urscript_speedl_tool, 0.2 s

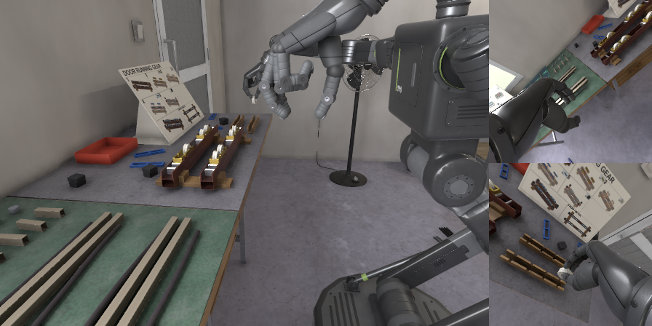R 31 221 1274, 0 100 0, -99 0 17, 7, tips 16 35 124, 24 57 125, 6 57 125, -9 40 60, -21 39 54. L 76 90 403, 0 100 1, 95 1 -32, 33, tips 15 -23 124, 24 -71 125, 6 -71 125, -10 -40 66, -22 -39 60. Base. Camera 1196, -1 38 92, 100 3 0

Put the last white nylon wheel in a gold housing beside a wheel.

speedl(in_tool([0.203, 0.051, -0.085, 0.00, 0.00, 0.00]), a=5) # right
rq_move(255) # right
set_thumb([-0.003, 0.009, -0.001]) # right
set_index([0.000, 0.000, 0.000]) # right
set_middle([0.000, 0.000, 0.000]) # right
set_ring([0.000, 0.004, -0.007]) # right
set_little([0.000, 0.000, 0.000]) # right
speedl(in_tool([0.000, 0.000, 0.000, 0.00, 0.00, 0.00]), a=5) # left
rq_move(166) # left
set_thumb([0.000, 0.000, 0.000]) # left
set_index([0.000, 0.000, 0.000]) # left
set_middle([0.000, 0.000, 0.000]) # left
set_ring([0.000, 0.000, 0.000]) # left
set_little([0.000, 0.000, 0.000]) # left
set_base([0.000, 0.000, 0.00])
